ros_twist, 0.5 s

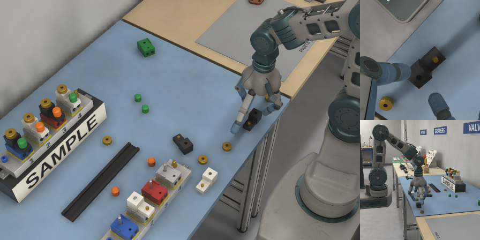R 352 -165 64, 0 0 -100, 100 -1 0, 40, tips 0 -30 157, 124 0 138, 0 30 158, -124 0 138. Base. Camera -19 742 1149, 37 -52 -77, -82 -57 0

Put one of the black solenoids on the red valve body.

twist: {linear: {x: 0.000, y: 0.000, z: -0.037}, angular: {x: 0.00, y: 0.00, z: -0.02}}
gripper: {position: 0.041}
thumb: {thumb_x: 0.000, thumb_y: 0.000, thumb_z: 0.000}
index: {index_x: 0.000, index_y: 0.000, index_z: 0.000}
middle: {middle_x: 0.000, middle_y: 0.000, middle_z: 0.000}
ring: {ring_x: 0.000, ring_y: 0.000, ring_z: 0.000}
cmd_vel: {linear: {x: 0.000, y: 0.000}, angular: {z: 0.000}}
